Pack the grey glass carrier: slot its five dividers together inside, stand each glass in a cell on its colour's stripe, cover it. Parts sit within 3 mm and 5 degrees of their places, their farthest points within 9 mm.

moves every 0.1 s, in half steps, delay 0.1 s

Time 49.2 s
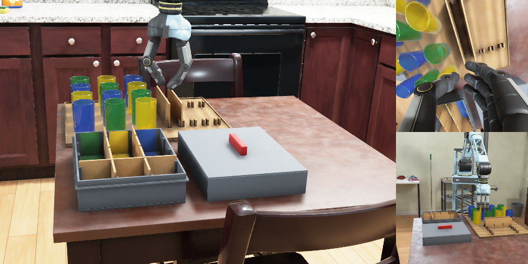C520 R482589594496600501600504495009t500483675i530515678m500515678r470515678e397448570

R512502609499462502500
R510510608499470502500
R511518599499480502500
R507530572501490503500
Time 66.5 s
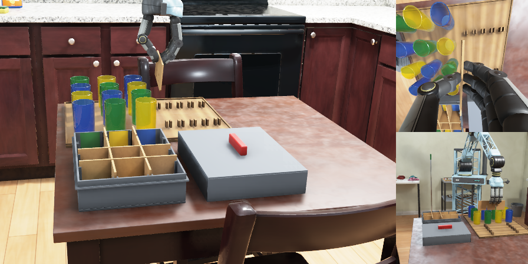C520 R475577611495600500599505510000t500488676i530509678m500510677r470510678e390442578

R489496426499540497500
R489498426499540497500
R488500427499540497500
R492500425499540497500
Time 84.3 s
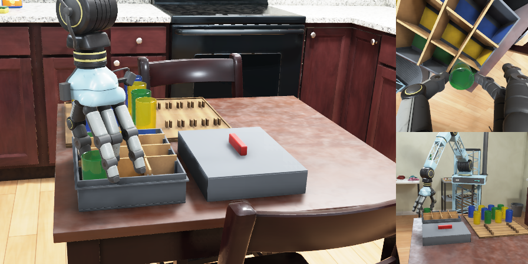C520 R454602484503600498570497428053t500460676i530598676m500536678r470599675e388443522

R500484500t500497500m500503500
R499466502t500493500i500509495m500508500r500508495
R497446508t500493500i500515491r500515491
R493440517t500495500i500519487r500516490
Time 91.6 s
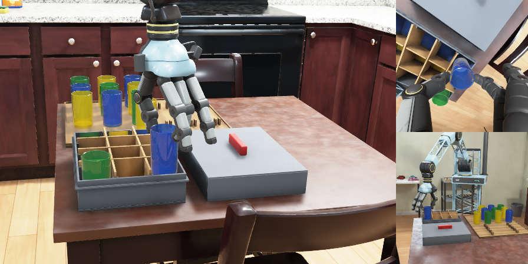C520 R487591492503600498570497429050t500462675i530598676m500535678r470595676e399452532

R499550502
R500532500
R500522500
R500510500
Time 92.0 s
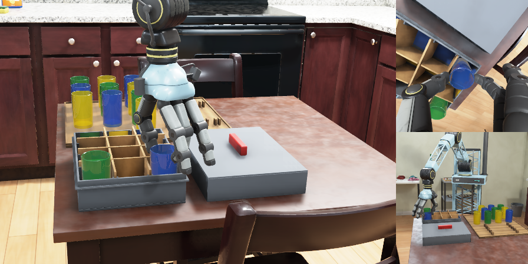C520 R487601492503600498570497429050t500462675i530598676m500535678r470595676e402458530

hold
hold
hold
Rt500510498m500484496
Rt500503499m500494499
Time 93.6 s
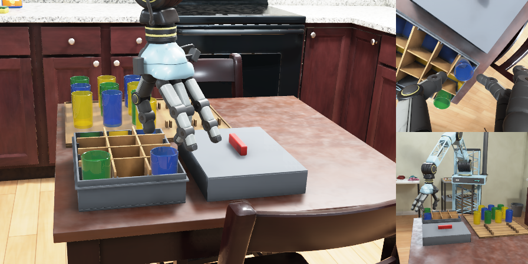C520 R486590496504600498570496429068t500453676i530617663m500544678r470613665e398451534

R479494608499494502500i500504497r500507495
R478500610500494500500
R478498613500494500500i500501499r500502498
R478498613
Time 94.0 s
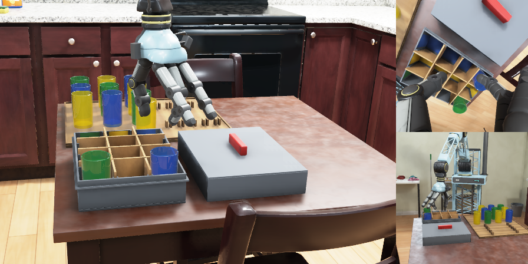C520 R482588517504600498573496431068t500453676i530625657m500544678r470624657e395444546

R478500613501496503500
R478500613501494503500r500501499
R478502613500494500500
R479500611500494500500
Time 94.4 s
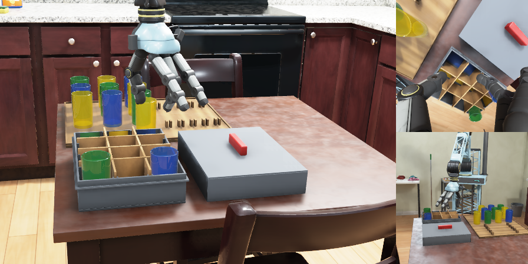C520 R477588540503600498575496434068t500453676i530624657m500544678r470624657e391440558

R476500612
R478500613502494501500
R478502613
R481508605500496500500
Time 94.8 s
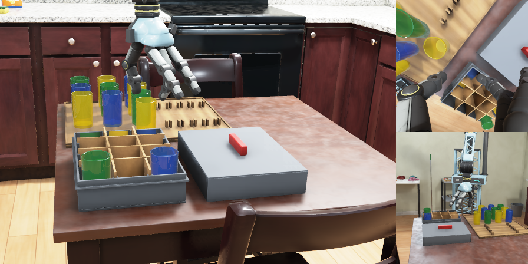C520 R473588563503600498577496437068t500453676i530624657m500544678r470625657e388437569

R483520592
R488530562500498500500
R493532532
R496522509
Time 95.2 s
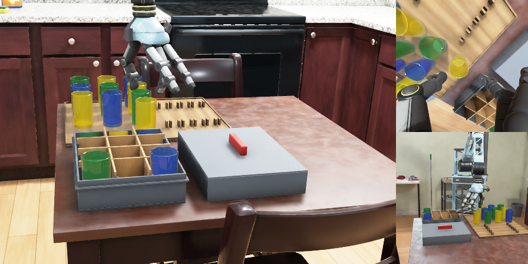C520 R469591581503600497579496438068t500453676i530624657m500544678r470625657e386438580

hold
hold
hold
hold
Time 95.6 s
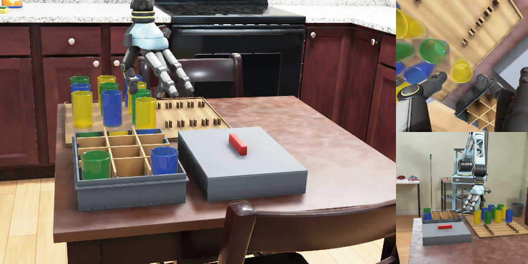C520 R469594583503600497579496438068t500453676i530624657m500544678r470625657e387439580

R500514500t500503500m500497500
R501528498t500505500m500495500
R501534498
R501528498t500505500m500495500
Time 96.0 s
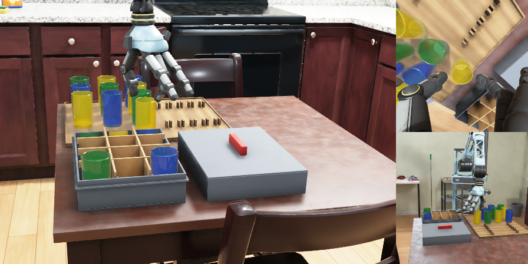C520 R469597583503600497579496438064t500455676i530624657m500542678r470625657e389441581

R500514500t500505500m500495500
R500506500500498500500t500505500m500495500
Rt500501500m500495500
Rt500502500i500499501m500495499r500499501
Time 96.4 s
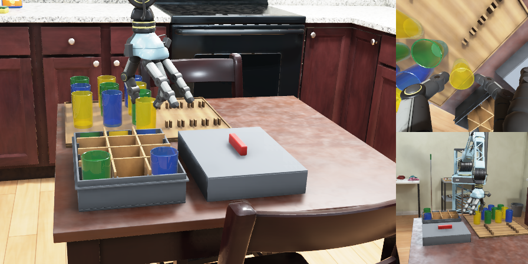C520 R469601583503600497579496439054t500460676i530624657m500537678r470625657e391443581

R498500499502502501500t500508498i500494505m500487497r500495504
R498498499t500513497i500493506m500480495r500493506
R499482497t500514497i500492506m500480495r500492506
R500462500t500515497i500492506m500479495r500492506
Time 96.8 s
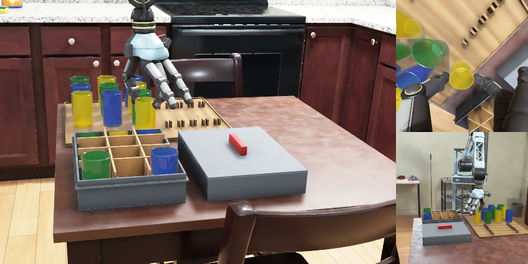C520 R469601582503600498579497438051t500461675i530620661m500535678r470621660e391443580

R500430500i500492506r500492506
R500408500i500492505r500492505
R499400494i500492505r500492505
R498408484i500492505m500479494r500492505
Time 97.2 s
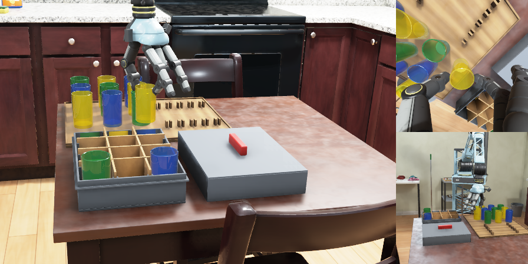C520 R469589582503600498579496438051t500462675i530610668m500535678r470611667e385436579

R502428458i500492505r500492505
R501446429i500492504r500492504
R503468401i500494503r500491504
R501482390
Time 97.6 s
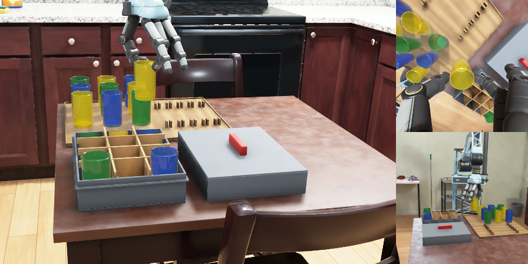C520 R469573575503600498579496438051t500462675i530600674m500535678r470601673e378429574

R502492384i500496502
R501498383497500501500
R502500381
R502500384
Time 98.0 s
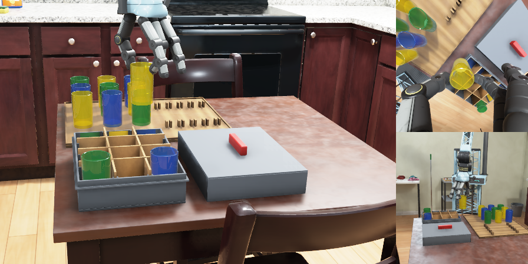C520 R469571552503600498579497438051t500462675i530596676m500535678r470595676e378427563

R502498384
R501498383
R501498383
R501500383
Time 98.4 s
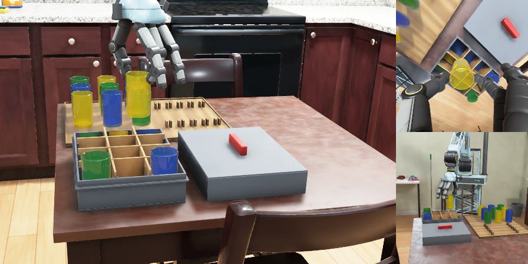C520 R470571528502600498579497438051t500462675i530595676m500535678r470595676e380429552

R501500383
R501502386
R501506390
R500512399
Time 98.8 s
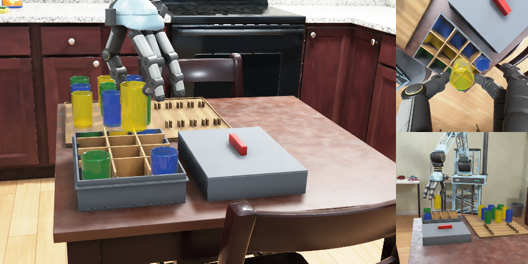C520 R471571505502600498579497438051t500462675i530595677m500535678r470595676e382432540

R501520426
R501520455
R501516484
R501504496
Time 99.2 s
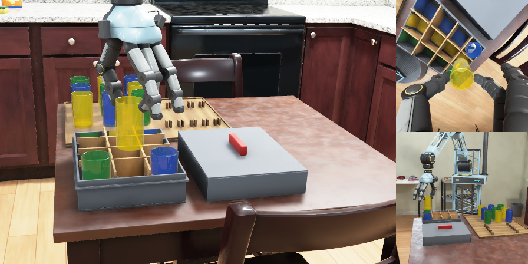C520 R471575489502600498579497438051t500462675i530595677m500535678r470595676e385436531

hold
hold
hold
R500514500501500498500
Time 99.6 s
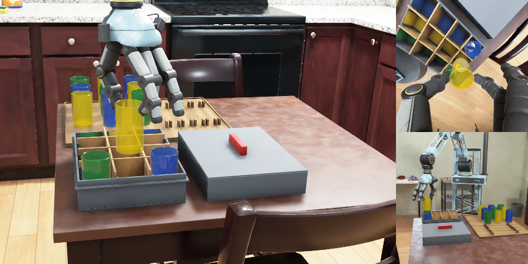C520 R471575488503600497579496438051t500462675i530595677m500535678r470595676e386436531

R500530500
R500554500
R502568501
R501578503501500498500
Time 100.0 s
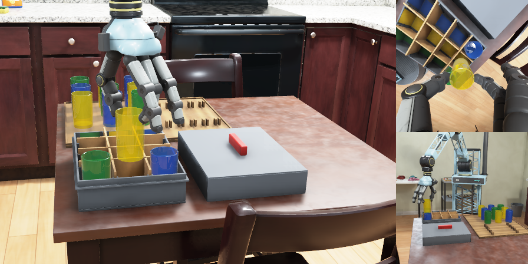C520 R471581488503600498579496438051t500462675i530595677m500535678r470595676e388439530

R500576500
R498564499
R499550502
R499534502
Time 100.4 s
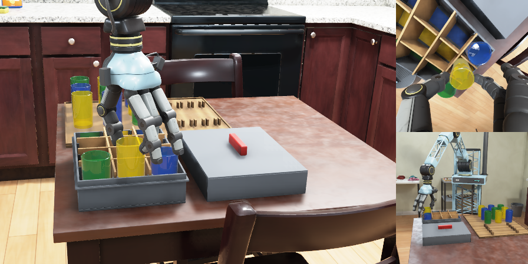C520 R471596488504600499579496438051t500462675i530595677m500535678r470595676e393447527

R499522502
R500510500
hold
hold
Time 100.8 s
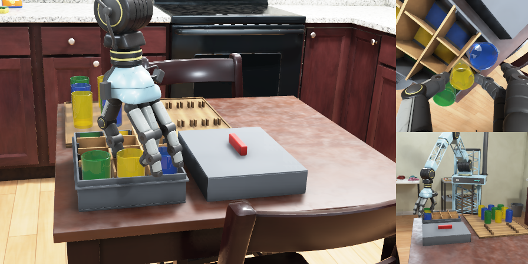C520 R471602488504600498579496438050t500462675i530595677m500535678r470595676e395449526

Rt500510498m500484496
Rt500503499m500494499
Rt500499500m500501500
hold
Rt500499500
R500498500t500499500m500501500
R500482500t500497500i500502499m500503500r500502499
R499464502t500493500i500511494m500507500r500511495
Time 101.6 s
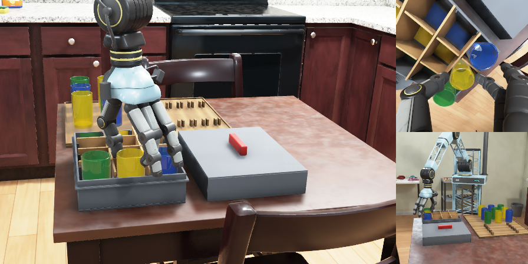C520 R471601488504600498579496438055t500459675i530595677m500538678r470595676e395449526

R499444509i500517491m500507500r500516491
R496440524t500496500i500519488m500504500r500520488
R494450556i500516489r500518488
R490468587499498502500i500513490r500513491
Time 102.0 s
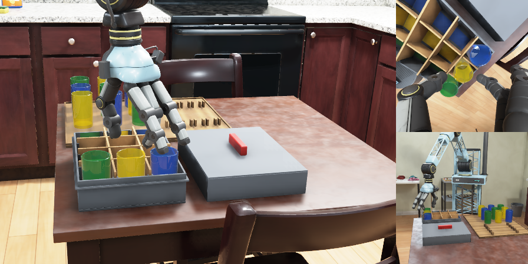C520 R470591491504600498579496438067t500454675i530613666m500544678r470614665e391443529

R489484608499494502500r500507494
R486494615499494502500i500504496
R486498618502494501500i500502498r500502498
R485500620502494501500r500503497
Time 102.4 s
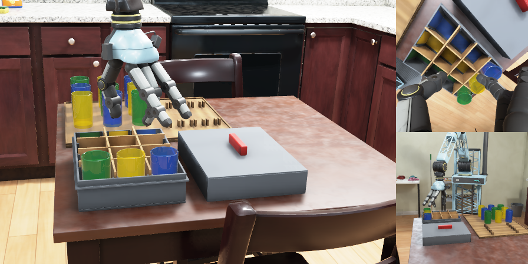C520 R468588513504600498581496441067t500454675i530623658m500544678r470621660e388437540

R488500619500494500500
R486502618500494500500r500505496
R487500621502492501500
R486500618502492501500r500503497
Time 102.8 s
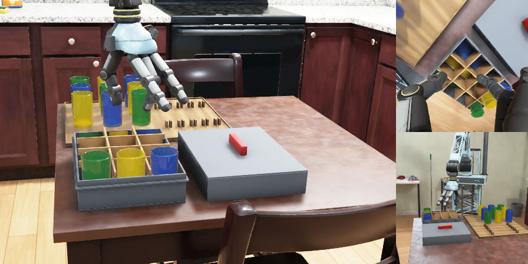C520 R465588537504600498583496445067t500454675i530624657m500544678r470623659e385433553

R486498618500494500500
R485500620500494500500
R485500620500494500500
R486500618502494501500
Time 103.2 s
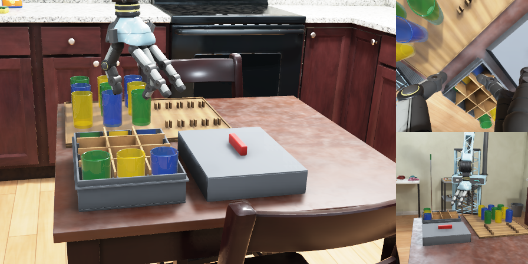C520 R462588562504600498586496448067t500454675i530624657m500544678r470624657e383431565

R486500618502494501500
R486500618500494500500
R485500620500492500500
R487500621500492500500
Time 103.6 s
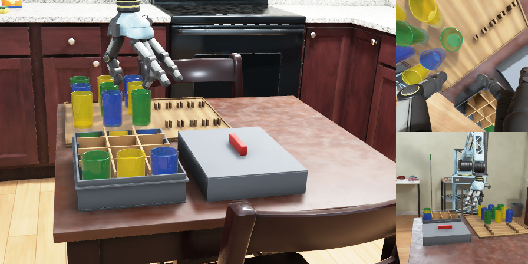C520 R459588586504600498588496452067t500454675i530624657m500544678r470625657e380431578

R486500618500494500500
R486500618500494500500
R485498620502494501500
R486498618502494501500
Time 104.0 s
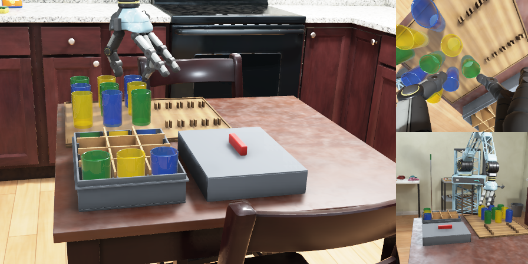C520 R456588610504600498590496456067t500454675i530624657m500544678r470625657e377433590

R486500618500494500500
R486502618500494500500
R486510611500494500500
R490518599
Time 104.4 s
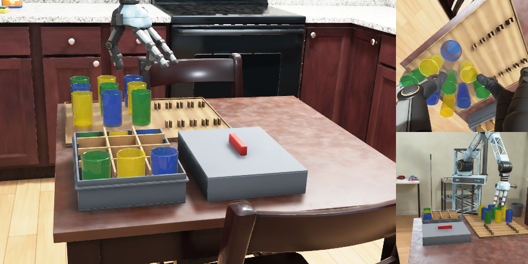C520 R453588634503600498592496460067t500454675i530624657m500544678r470625657e375436602

R492528569
R496532538
R499524509
hold
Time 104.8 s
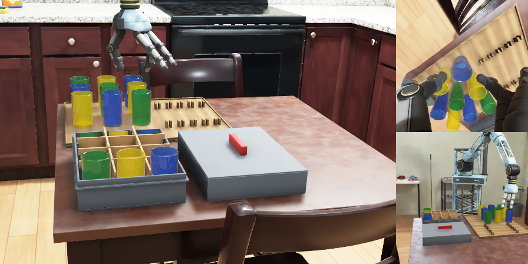C520 R452594646503600498592496461067t500454675i530624657m500544678r470625657e375442611

hold
hold
hold
hold
R501514498t500501500m500498500
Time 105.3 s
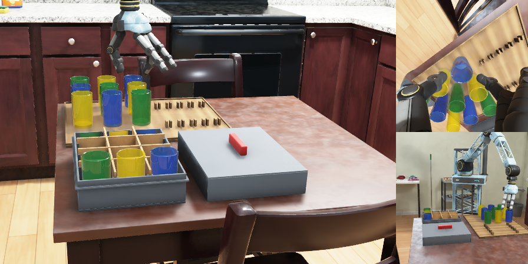C520 R452594646504600498592496461067t500454675i530624657m500544678r470625657e375443611

R501530498t500505500m500495500
R501536498
R500528500t500505500m500495500
R500514500t500505500m500495500
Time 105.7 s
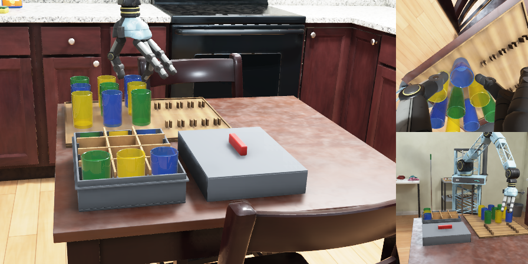C520 R452600646503600498592496461060t500457676i530624657m500540678r470625657e377446612

Rm500495500
Rt500505500m500495500
R499500497t500504500m500500501
Rt500502500m500496499
R501498498t500506499i500495504m500488497r500495504
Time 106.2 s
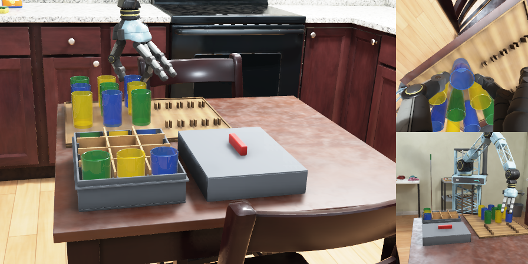C520 R452601646504600498592496461052t500462676i530624657m500537679r470625657e378447613

R500482500t500511497i500493506m500479494r500493506
R500462500t500513497i500492506m500479494r500492506
R498432499t500515497i500492506m500479495r500492506
R499410497i500492506r500492506
